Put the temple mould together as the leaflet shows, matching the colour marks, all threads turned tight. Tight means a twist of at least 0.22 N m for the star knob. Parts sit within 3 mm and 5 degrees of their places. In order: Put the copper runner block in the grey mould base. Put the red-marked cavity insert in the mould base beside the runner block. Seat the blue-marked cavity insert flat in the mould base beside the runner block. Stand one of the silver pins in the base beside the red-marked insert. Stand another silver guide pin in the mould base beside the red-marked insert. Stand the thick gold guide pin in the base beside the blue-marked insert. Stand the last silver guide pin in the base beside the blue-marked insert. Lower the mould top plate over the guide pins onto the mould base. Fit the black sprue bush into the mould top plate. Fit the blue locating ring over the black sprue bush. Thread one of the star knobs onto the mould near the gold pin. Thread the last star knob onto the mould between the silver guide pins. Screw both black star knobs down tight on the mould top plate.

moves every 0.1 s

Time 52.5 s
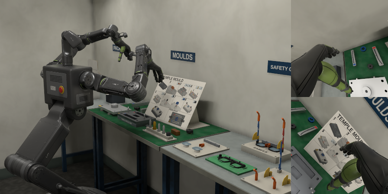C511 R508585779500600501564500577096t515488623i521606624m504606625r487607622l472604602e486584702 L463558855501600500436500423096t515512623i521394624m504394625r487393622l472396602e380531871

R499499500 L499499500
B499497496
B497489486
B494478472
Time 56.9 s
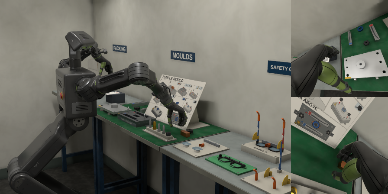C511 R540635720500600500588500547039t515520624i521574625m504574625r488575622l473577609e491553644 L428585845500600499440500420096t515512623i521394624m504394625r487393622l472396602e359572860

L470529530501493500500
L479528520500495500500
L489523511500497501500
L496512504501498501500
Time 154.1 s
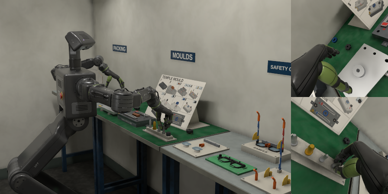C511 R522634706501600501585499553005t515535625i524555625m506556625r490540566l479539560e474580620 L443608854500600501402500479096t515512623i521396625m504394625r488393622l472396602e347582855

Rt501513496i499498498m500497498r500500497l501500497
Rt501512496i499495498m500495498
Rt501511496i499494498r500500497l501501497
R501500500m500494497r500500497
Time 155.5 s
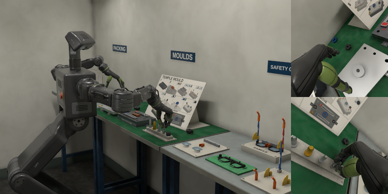C511 R522632706501600501585499553003t515538624i524555625m506556625r490542557l478541551e474580620 L443608854500600501402500479096t515512623i521396625m504394625r488393622l472396602e347582855

R498463503r499501499
R493460516e512488509
R488463532
R483476546
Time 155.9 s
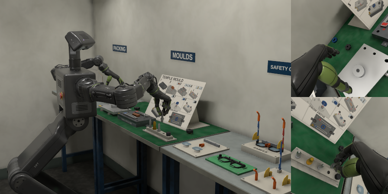C511 R519615713501600501585499553003t515538624i524555625m506556625r490543556l478542551e480575625 L443608854500600501402500479096t515512623i521396625m504394625r488393622l472396602e347582855

R479490556
R478496559e541483553
R477498559
R477499558
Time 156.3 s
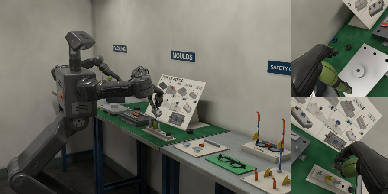C511 R509612738501600500585499553003t515538624i524555625m506556625r490543556l478542551e498568648 L443608854500600501402500479096t515512623i521396625m504394625r488393622l472396602e347582855

R477500558
R477499558e518488569
R476499558e511488569
R476498558e504492570
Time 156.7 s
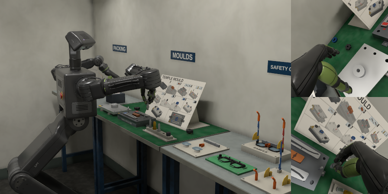C511 R500612761500600500585500553003t515538624i524555625m506556625r490543556l478542551e506563678 L443608854500600501402500479096t515512623i521396625m504394625r488393622l472396602e347582855

R476499557e498495567
R476499557e492496565
R476498557e486497564
R476499557e481499561
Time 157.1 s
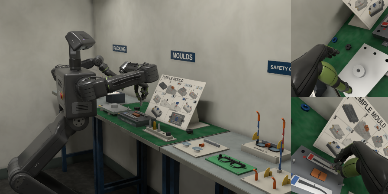C511 R488612790500600500585500553003t515538624i524555625m506556625r490543556l478542551e502561707 L443608854500600501402500479096t515512623i521396625m504394625r488393622l472396602e347582855

R477503555e478503556
R480513548e478509549
R484523538e481513538
R492528520501500501500e490522523
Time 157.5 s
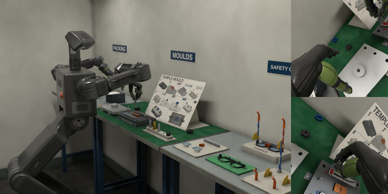C511 R479618812500600500585500553003t515538624i524555625m506556625r490543556l478542551e493565729 L443608854500600501402500479096t515512623i521396625m504394625r488393622l472396602e347582855

R499526504e500527507
R501515498e502521502
hold
hold
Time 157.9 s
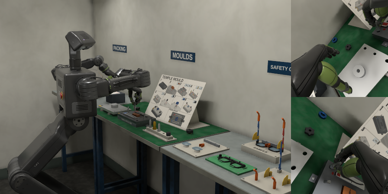C511 R479626813499600501585500553003t515538624i524555625m506556625r490543556l478542551e493573730 L443608854500600501402500479096t515512623i521396625m504394625r488393622l472396602e347582856

hold
hold
R500499498
R500499497
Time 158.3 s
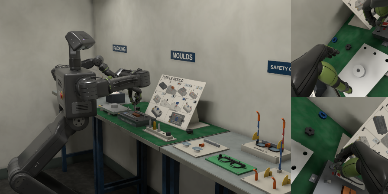C511 R478626813500600500585500553003t515538624i524555625m506556625r490543556l478542551e493573730 L443608854500600501402500479096t515512623i521396625m504394625r488393622l472396602e347582855

R500498497
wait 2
R499499499
hold
R499500499t502510497
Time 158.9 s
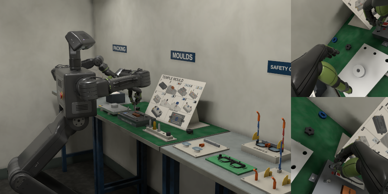C511 R478626813500600501585500553003t515538624i524555625m506556625r490543556l478542551e494573730 L443608854500600501402500479096t515512623i521396625m504394625r488393622l472396602e347582855

R499501500
R499503500500500499500
R500503500
R501503499
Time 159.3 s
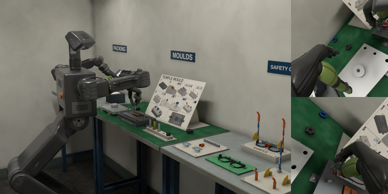C511 R478627813500600500585500553003t516538624i524555625m506556625r490543556l478542551e493573731 L443608854500600501402500479096t515512623i521396625m504394625r488393622l472396602e347582855

R502502498
R502501498
R501501498
R501502499e500509501
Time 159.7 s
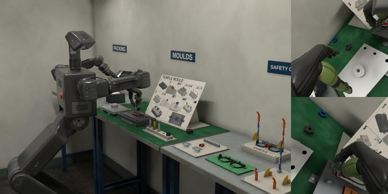C511 R479628813500600500585500553003t516538624i524555625m506556625r490543556l478542551e494574730 L443608854500600501402500479096t515512623i521396625m504394625r488393622l472396602e347582855

R500502499e500512501
R499503499e499510502
R499503499
R499504499
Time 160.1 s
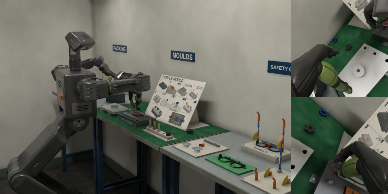C511 R479630813500600500585500553003t516538624i524555625m506556625r490543556l478542551e494578730 L443608854500600501402500479096t515512623i521396625m504394625r488393622l472396602e347583856

R499503499
R499503499
R500502499
hold
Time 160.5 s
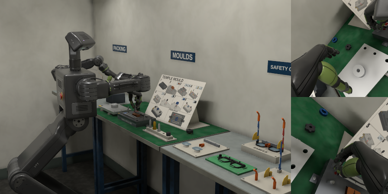C511 R479631813500600501585499553003t516538624i524555625m506556625r490543556l478542551e494579730 L443608854500600501402500479096t515512623i521396625m504394625r488393622l472396602e347582856

hold
hold
R500499499
hold
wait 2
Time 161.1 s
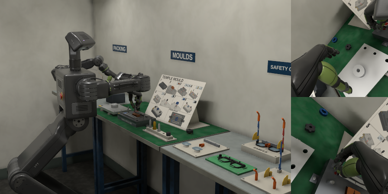C511 R479631813500600500585499553003t516538624i524555625m506556625r490543556l478542551e494579730 L443608854500600501402500479096t515512623i521396625m504394625r488393622l472396602e347582856

R500499499
hold
hold
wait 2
Rt500505498i499497499m500498499
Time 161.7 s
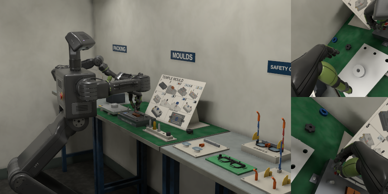C511 R479631813500600500585499553003t516538624i524555625m506556625r490543556l478542551e494579730 L443608854500600501402500479096t515512623i521396625m504394625r488393622l472396602e347582856

Rt500499500i500499500m500499500
Rt500498500i500502500m500502500
Rt500496500i500505500m500504500
Rt500490500i500512500m500512500r500499502l500499501
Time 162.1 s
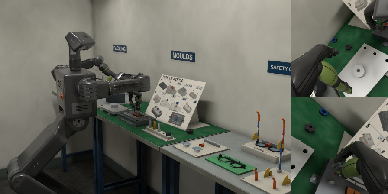C511 R479631813500600500585499553007t516535624i524557625m506557625r490543556l478542551e494579730 L443608854500600501402500479096t515512623i521396625m504394625r488393622l472396602e347582856

Rt500490500i500512500m500512500r500498506l501497503
Rt500493500i500507500m500507500r500499505l500499504
Rt500498500r500499503l501499503
Rr500500502l501500506
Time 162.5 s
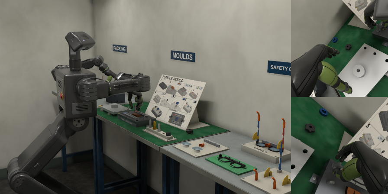C511 R479631813500600500585499553027t515526624i524568625m506568625r490541561l478540554e494579730 L443608854500600501402500479096t515512623i521396625m504394625r488393622l472396602e347582856

Rr500500502
R500492498r500500502
R500481496r500500502
R505478483r500500502
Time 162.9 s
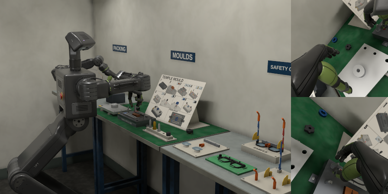C511 R479628813500600500585499553026t516526624i524567625m506567625r490541563l479539559e494577730 L443608854500600501402500479096t515512623i521396625m504394625r488393622l472396602e347582856

R514483462r500500502
R520490446e524495453
R523495439e523496444
R523499438r500500501e519499440
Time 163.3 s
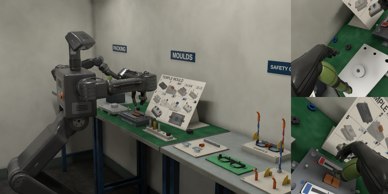C511 R487623793500600501585499553026t516526624i524567625m506567625r490541565l479540559e504575710 L443608854500600501402500479096t515512623i521396625m504394625r488393622l472396602e347582856

R522500438e514502437
R522500438m500501501e508501434
R523500438e502502430
R523500438e495503428
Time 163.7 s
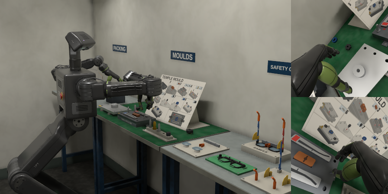C511 R498623766500600501585499553027t516526624i524567625m506568625r490541566l479540559e508576680 L443608854500600501402500479096t515512623i521396625m504394625r488393622l472396602e347582856

R522500438e487502428
R522500438t499499500i500501500
R522500438499500501500
R522499439
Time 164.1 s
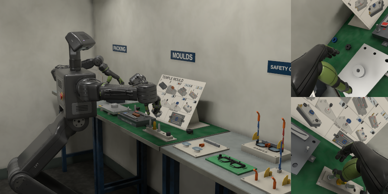C511 R508623739500600501585500553028t515526624i524568625m506568626r490541566l479540559e499578648 L443608854500600501402500479096t515512623i521396625m504394625r488393622l472396602e347583855

R522500441
R518502449
R513505463
R508505479
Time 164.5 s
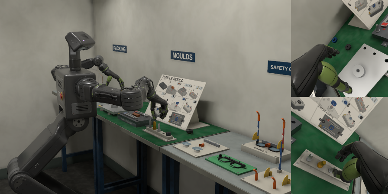C511 R516624717500600501585500553028t515525624i524568625m506568626r490541566l479540559e483580627 L443608854500600501402500479096t515512623i521396625m504394625r488393622l472396602e347583855

R504503492
hold
hold
hold
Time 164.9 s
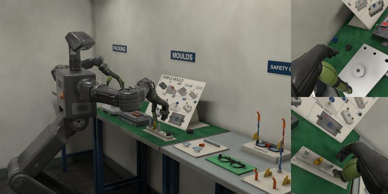C511 R517625715500600500585500553028t515525624i524568625m506568626r490541566l479540559e481580626 L443608854500600501402500479096t515512623i521396625m504394625r488393622l472396602e347582855

hold
hold
R500500501
hold
R500500501
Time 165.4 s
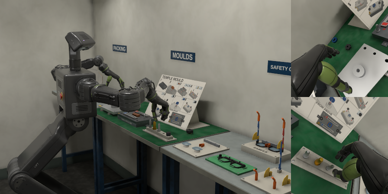C511 R517625716500600500585500553028t515525624i524568625m506568626r490541566l479540559e482580626 L443608854500600501402500479096t515512623i521396625m504394625r488393622l472396602e347582855

hold
hold
R499509498
R498519497t500506500i500495500m500494500
